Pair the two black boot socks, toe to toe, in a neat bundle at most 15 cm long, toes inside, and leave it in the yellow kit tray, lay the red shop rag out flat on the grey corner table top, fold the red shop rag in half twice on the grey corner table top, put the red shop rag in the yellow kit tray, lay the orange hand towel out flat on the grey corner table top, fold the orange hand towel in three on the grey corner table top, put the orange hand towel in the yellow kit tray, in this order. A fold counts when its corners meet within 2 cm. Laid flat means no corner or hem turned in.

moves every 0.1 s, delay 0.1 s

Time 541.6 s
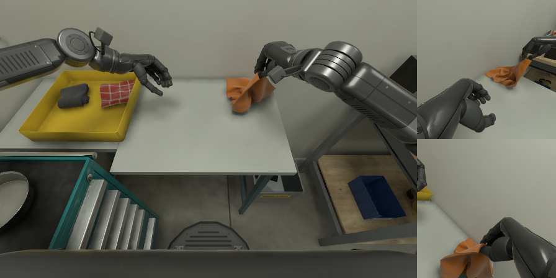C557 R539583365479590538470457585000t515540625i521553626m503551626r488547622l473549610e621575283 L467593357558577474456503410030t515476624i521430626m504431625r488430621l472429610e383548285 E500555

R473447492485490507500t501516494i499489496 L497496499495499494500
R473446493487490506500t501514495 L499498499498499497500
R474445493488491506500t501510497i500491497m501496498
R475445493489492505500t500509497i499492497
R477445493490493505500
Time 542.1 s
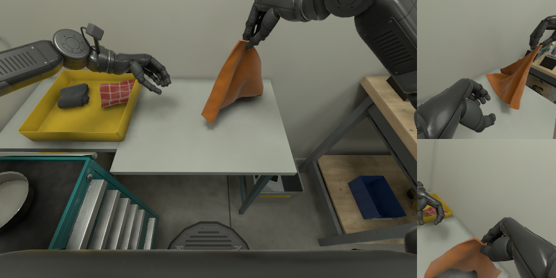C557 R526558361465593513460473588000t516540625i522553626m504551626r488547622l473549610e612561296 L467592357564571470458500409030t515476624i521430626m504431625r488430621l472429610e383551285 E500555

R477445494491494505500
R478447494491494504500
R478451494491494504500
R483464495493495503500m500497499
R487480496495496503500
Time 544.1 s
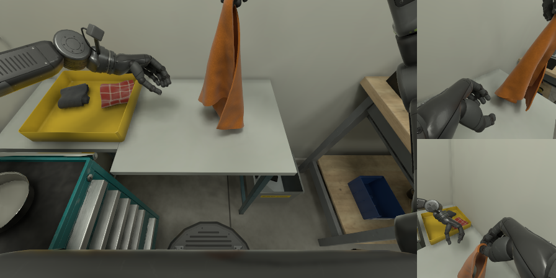C557 R513536357457590490450486586000t515540625i521554626m504551626r488547622l473549610e596547307 L467592357564571470458500409030t515476624i521430626m504431625r488430621l472429610e383551284 E500555

hold
R501499499
hold
hold
hold
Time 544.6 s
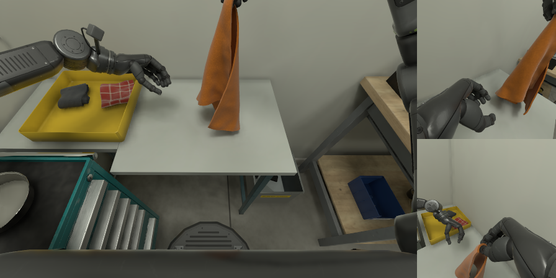C557 R513536357457590490450486586000t515540625i521554626m504551626r488547622l473549610e596547307 L467592357564571470458500409030t515476624i521430626m504431625r488430621l472429610e383551284 E500555

hold
hold
hold
hold
hold
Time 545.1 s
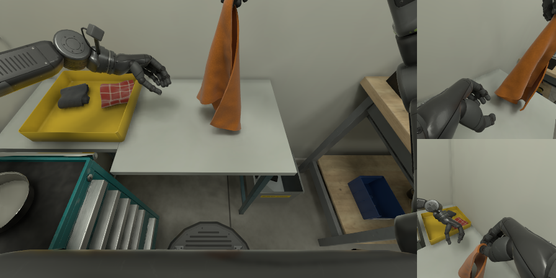C557 R513537357457590490450486586000t515540625i521554626m504551626r488547622l473549610e596547307 L467592357564571470458500409030t515476624i521430626m504431625r488430621l472429610e383551284 E500555

hold
hold
hold
hold
hold
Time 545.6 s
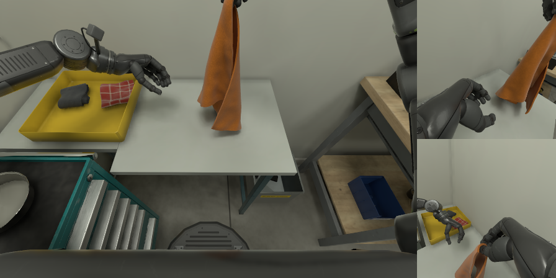C557 R513536357457590490450486586000t515540625i521554626m504551626r488547622l473549610e596547307 L467592357564571470458500409030t515476624i521430626m504431625r488430621l472429610e383551284 E500555

hold
hold
hold
hold
hold
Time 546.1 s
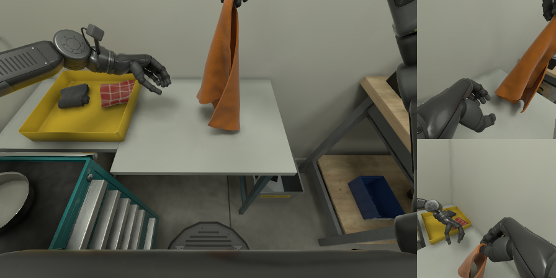C557 R513536357457590490450486586000t515540625i521554626m504551626r488547622l473549610e596547307 L467592357564571470458500409030t515476624i521430626m504431625r488430621l472429610e383551284 E500555

hold
hold
hold
hold
hold
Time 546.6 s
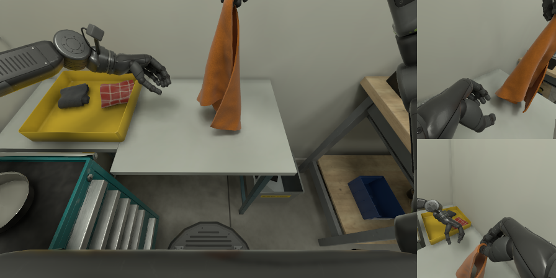C557 R513536357457590490450486586000t515540625i521554626m504551626r488547622l473549610e596547307 L467592357564571470458500409030t515476624i521430626m504431625r488430621l472429610e383551284 E500555

hold
hold
R501498499500502500500 L501499499
R502497501500503500500 L502500499
R502496503500506500500 L503502500500499500500
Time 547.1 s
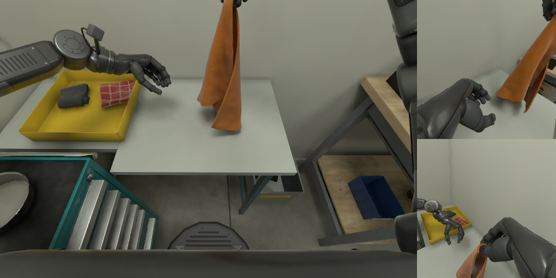C557 R513536357457590490451486586000t515540625i521554626m504551626r488547622l473549610e596547307 L467592357564571470458500409030t515476624i521430626m504431625r488430621l472429610e383551284 E500555

R502496504500509500500 L505503500
R502495506500512500500 L506505501500498500500
R503494507500514500500 L507506502500498500500
R504493509500515500500 L507507502500498500500
R503493509500516500500 L508507502500498500500
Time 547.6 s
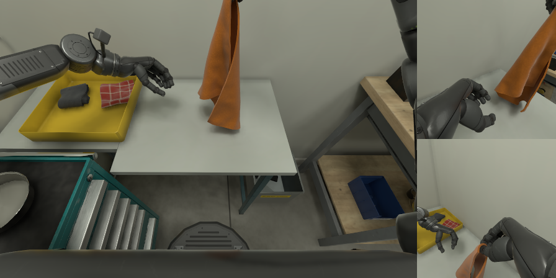C557 R514535361456590498467486593000t515540625i521554626m504551626r488547622l473549610e596545307 L469594358565571472460500408030t515476624i521430626m504431625r488430621l472429610e383552285 E500555

R503492509501517500500 L507507502500497500500
R503493509501517500500 L508507502
R503493509500517500500 L507507502500497500500
R503493509500516500500 L507506502
R502494508500514500500 L506505502500498500500e505497506
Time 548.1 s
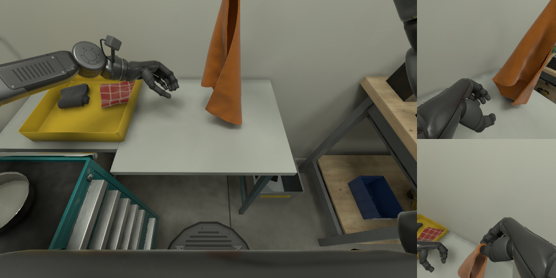C557 R515532366457590510493486599000t515540625i521554626m504551626r488547622l473549610e594540308 L472598360566570474464500407030t515476624i521430626m504431625r488430621l472429610e385553287 E500555

R502494506501511500500 L506505501500498500500e505497506
R502496504500508500500 L504503501e502498502
R502496501500505500500 L503501499
R501498500500503500500 L502499499
hold
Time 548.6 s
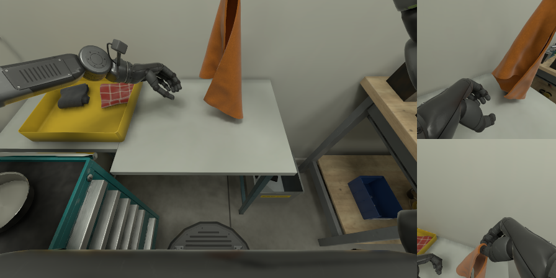C557 R515530369459590516508486599000t515540625i521554626m504551626r488547622l473549610e591537308 L474600361567570476466500406030t515476624i521430626m504431625r488430621l472429610e386552289 E500555

hold
hold
hold
hold
hold
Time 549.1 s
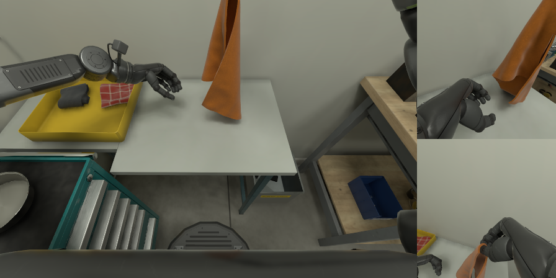C557 R515530370459590516509486599000t515540625i521554626m504551626r488547622l473549610e591537308 L474600361567570476466500406030t515476624i521430626m504431625r488430621l472429610e386552289 E500555

hold
hold
hold
hold
hold
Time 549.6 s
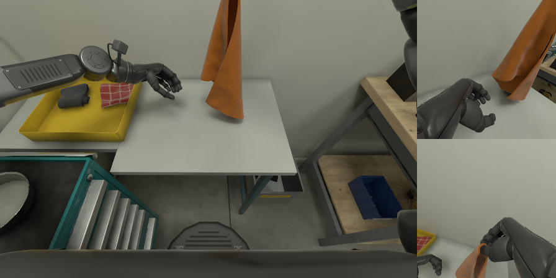C557 R515530370459590516509486599000t515540625i521554626m504551626r488547622l473549610e591537308 L474600361567570476466500406030t515476624i521430626m504431625r488430621l472429610e386552289 E500555

hold
hold
hold
hold
hold
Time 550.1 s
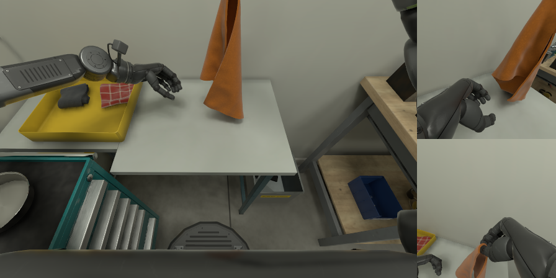C557 R515530370459590516509486599000t515540625i521554626m504551626r488547622l473549610e591537308 L474600361567570476466500406030t515476624i521430626m504431625r488430621l472429610e386552289 E500555

hold
hold
hold
hold
hold
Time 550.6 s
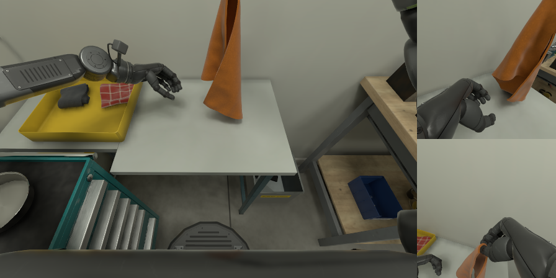C557 R515530370459590516509486599000t515540625i521554626m504551626r488547622l473549610e591537308 L474600361567570476466500406030t515476624i521430626m504431625r488430621l472429610e386552289 E500555

hold
hold
hold
hold
hold
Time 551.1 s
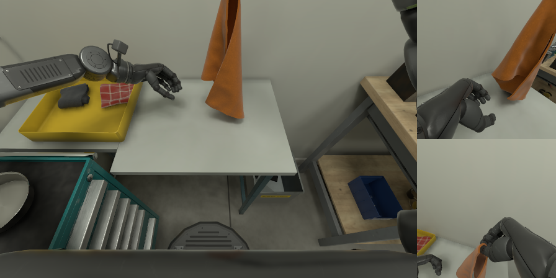C557 R515530370459590516509486599000t515540625i521554626m504551626r488547622l473549610e591537308 L474600361567570476466500406030t515476624i521430626m504431625r488430621l472429610e386552289 E500555

hold
hold
hold
hold
hold
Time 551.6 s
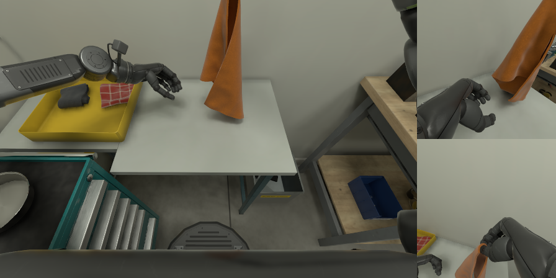C557 R515530370459590516509486599000t515540625i521554626m504551626r488547622l473549610e591537308 L474600361567570476466500406030t515476624i521430626m504431625r488430621l472429610e386552289 E500555

hold
hold
hold
hold
hold
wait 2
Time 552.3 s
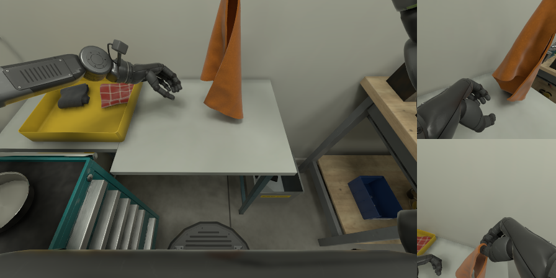C557 R515530370459590516509486599000t515540625i521554626m504551626r488547622l473549610e591537308 L474600361567570476466500406030t515476624i521430626m504431625r488430621l472429610e386552289 E500555

hold
hold
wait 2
L501499499
L505501500500499501500
L511502500
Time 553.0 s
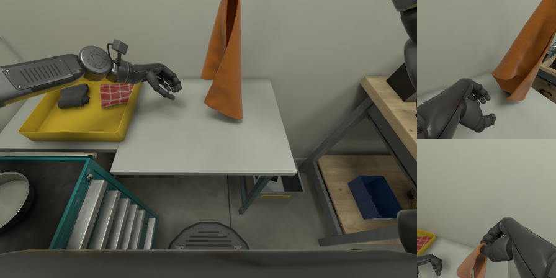C557 R515530370459590516509486599000t515540625i521554626m504551626r488547622l473549610e591537308 L474600361567570476466500406030t515476624i521430626m504431625r488430621l472429610e386552289 E500555

L520505500499498501500
L526507501499497500500
L532509502498496500500
L533509501499496501500
L532508499499497501500
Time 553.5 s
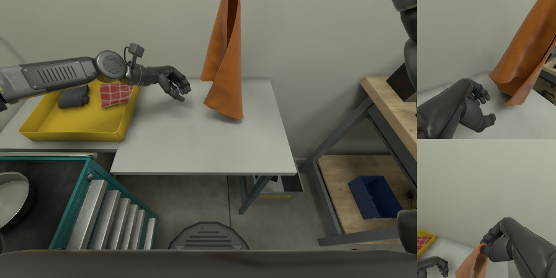C557 R515530370459590516509486599000t515540625i521554626m504551626r488547622l473549610e591537308 L483603362567570477469498405030t515476624i521430626m504431625r488430621l472429610e392550294 E500555

L529506497499498500500e523486517
L525505495e519486513
Re501498499 L522502493500499500500e518484511
L519502491e517485509
L518499492e516485508
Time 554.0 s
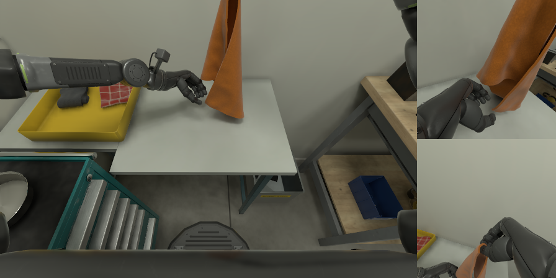C557 R515530369459590516509486599000t515540625i521554626m504551626r488547622l473549610e591536308 L496607361568570478472496404030t515476624i521430626m504431625r488430621l472429610e401543301 E500555

L514500493e513489506
L510500495e509493504
hold
hold
hold
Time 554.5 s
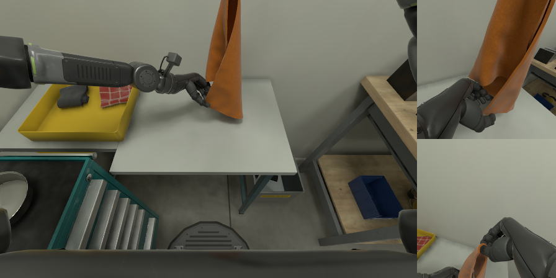C557 R515530369459590516509486599000t515540625i521554626m504551626r488547622l473549610e591536308 L502607358568570478472497404030t515476624i521430626m504431625r488430621l472429610e406538304 E500555

hold
hold
hold
hold
hold
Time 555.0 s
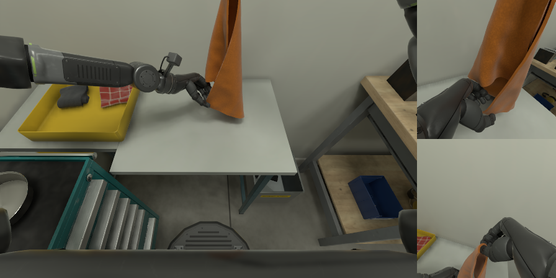C557 R515530369459590516509486599000t515540625i521554626m504551626r488547622l473549610e591536308 L502607358568570478472497404030t515476624i521430626m504431625r488430621l472429610e406538304 E500555

hold
hold
hold
L503499498t500494500i500506500m500505500r500505500l500505500
L505500497
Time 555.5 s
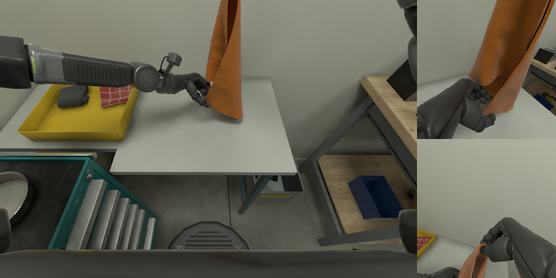C557 R515530369459590516509486599000t515540625i521554626m504551626r488547622l473549610e591536308 L502607358568570478472497404030t515476624i521430626m504431625r488430621l472429610e406538304 E500555

L505500497i500506500m500505500r500505500l500505500
Lt500495500i500506500m500505500r500505500l500506500
L501498498i500506500m500505500r500505500l500506500
Lt500496500i500506500m500505500r500505500l500506500
Lt500495500i500507500m500505500r500505500l501506500
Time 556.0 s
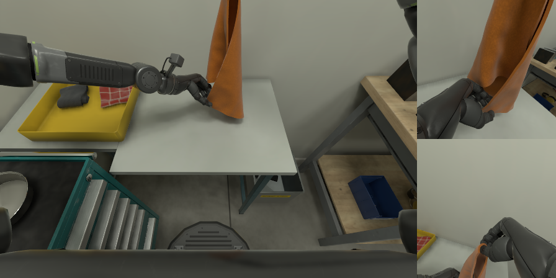C557 R515530369459590516509486599000t515540625i521554626m504551626r488547622l473549610e591536308 L503607358568570478472496404014t515468625i521440626m504439626r488438621l472437610e408537304 E500555

Lt500495500i500507500m500505500r500505500l501506500
Lt500495500i500507499m500506500r500505500l500506500
Lt500495500i500507499m500506500r500505500l500506499
Lt499494499i500506498m500506499r500505500l500506499
L500499499t500492499m500507499r500505500
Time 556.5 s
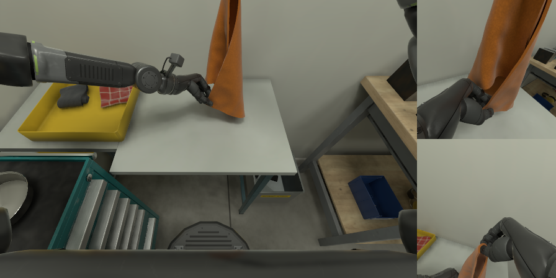C557 R515530369459590516509486599000t515540625i521554626m504551626r488547622l473549610e591536308 L503607358568570478472497404002t515464625i521447626m504446626r487446622l472447610e408537304 E500555

Lt500493498i499504499m500503499r500506500
Lt500487496i499507498m500504498
Lt501481493i499511496m501506496
Lt501480493i499511496
hold
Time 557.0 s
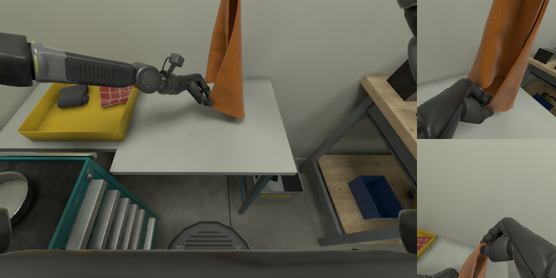C557 R515530369459590516509486599000t515540625i521554626m504551626r488547622l473549610e591536308 L503607358567570478472497404000t516463626i522449626m504448626r487453622l472451609e408537304 E500555

hold
hold
hold
hold
hold
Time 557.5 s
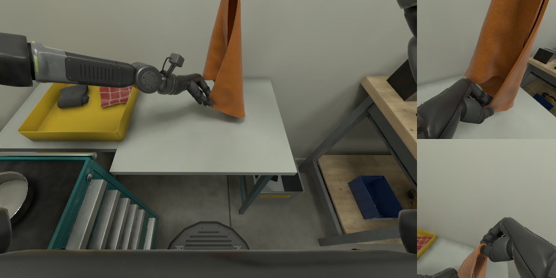C557 R515530369459590516509486599000t515540625i521554626m504551626r488547622l473549610e591536308 L503607358568570478472497404000t516463626i522449626m504448626r487453622l472451609e408537304 E500555

hold
hold
hold
hold
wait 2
R502498499500501499500 L497495500501500502500
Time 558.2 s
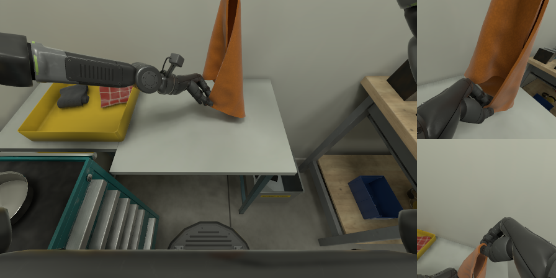C557 R515530369459590516509486599000t515540625i521554626m504551626r488547622l473549610e591536308 L503607358568570478472497404000t516463626i522449626m504448626r487453622l472451609e408537304 E500555

R504498500500503498500 L493491501502501504500
R507497502499506496500 L487483504504502507500
R510496503498509495500 L480478506506502510500
R513495505498512493500 L474470509508503512500
R516495505498514492500 L471467509509503514500
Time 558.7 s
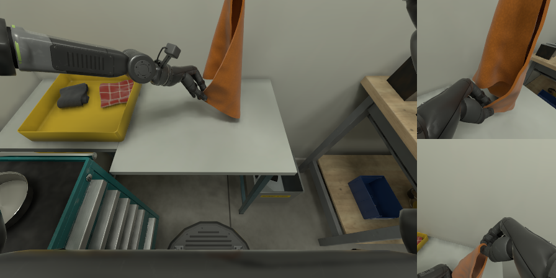C557 R518529371465592518517487598000t515540625i521553626m504552626r488547622l473549610e590533308 L497601360560578481471499404000t516463626i522449626m504448626r487453622l472451609e407531302 E500555

R517495506498514492500 L469465510510504515500e489477484
R516496506498514492500 L469465510510504516500e487485485
R516500508498515492500 L469465511510503515500e485492486
R514505508498516492500 L470466512510502514500e488492487
R512515509497517492500 L471466514511501513500e488495488
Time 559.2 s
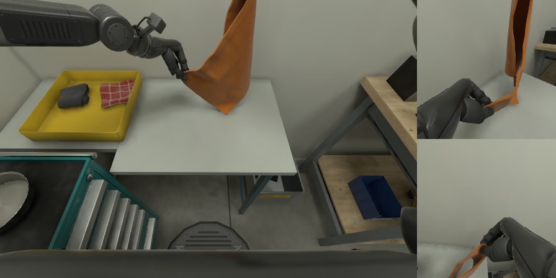C557 R527529375482596521538487592000t514540625i521553626m504552626r488547622l473549610e585527308 L482586366538592492465506407000t516463626i522449626m504448626r487453622l472451609e401522295 E500555

R511523510497517492500 L472466515512500511500
R510531511496518492500 L473467516512499509500
R509536512496518492500 L474467518513498508500
R508539512496519493500 L475468518513498508500
R507539512497519493500e478511508 L475469518513498507500
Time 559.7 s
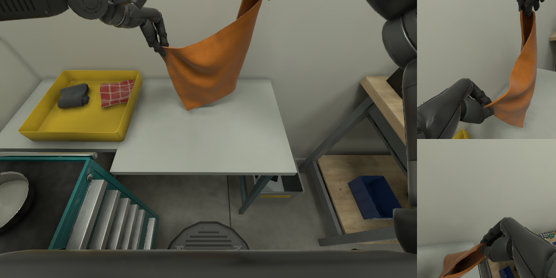C557 R532542380500598517561486578000t514540625i521553626m504552626r488547622l473549610e578528310 L468571375522597511464519409000t516463626i522449626m504449626r487453622l472451609e397518289 E500555

R507536511497517494500e479507506 L477471516511498506500
R506530509497514494500e480502504 L480475513510498506500e495501496
R505522506498511496500e483501503 L486481509508498505500
R504514504499507497500t502510497m500496498e488502502 L491487506505499503500
R503506501500504499500e493503502 L496493503503499501500
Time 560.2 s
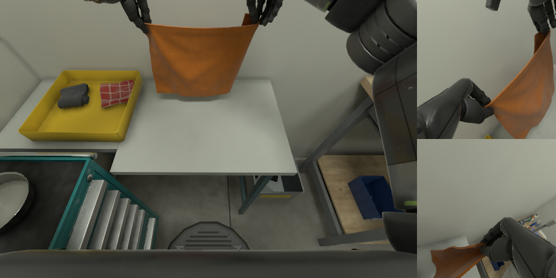C557 R535557385513599511577483562000t514540625i521553626m504552626r488547622l473549610e569531313 L458560382512595527464530411000t516463626i522449626m504449626r487453622l472451609e395516286 E500555

R503502500
L501498499
hold
hold
hold
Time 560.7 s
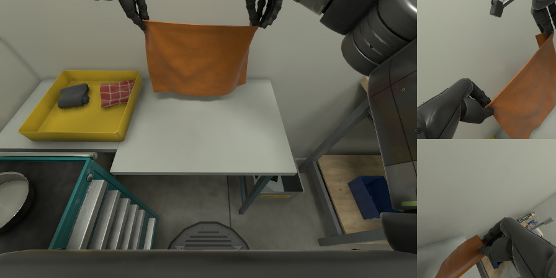C557 R535559386514598511578483560000t514540625i521553626m504552626r488547622l473549610e567532313 L457559383512595529465531412000t516463626i522449626m504449626r487453622l472451609e394516285 E500555

hold
hold
hold
hold
hold
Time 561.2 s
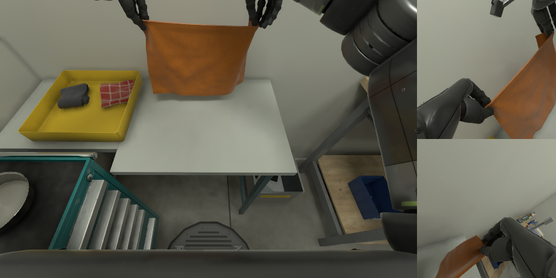C557 R535559386514598511578483560000t514540625i521553626m504552626r488547622l473549610e568532313 L457559383512595529465531412000t516463626i522449626m504449626r487453622l472451609e394516285 E500555

hold
hold
hold
hold
hold
